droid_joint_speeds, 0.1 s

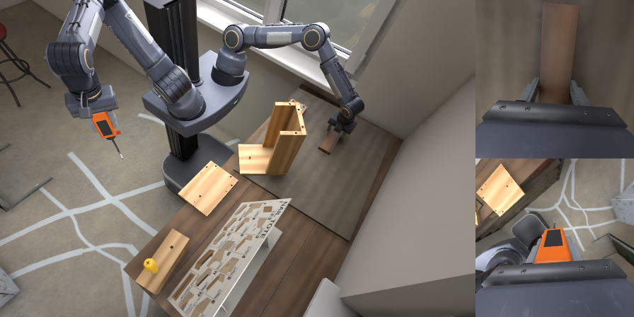R joints 9 -32 -34 101 -33 92 -16, 99 -499 356, 0 0 -100, -50 -86 0, 42. L joints 3 67 -1 57 -39 62 110, 629 275 29, -1 26 -97, 100 5 0, 60. Torso joints 590. Base. Camera 653 -681 970, -26 47 -84, 79 60 9

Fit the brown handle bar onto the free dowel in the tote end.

[0.00, 0.00, 0.00, 0.00, 0.00, 0.00, 0.00, 0.71, -0.12, -0.33, -0.03, 0.25, 0.01, 0.01, 0.06, 0.55, 0.001, 0.000, 0.000, 0.00]
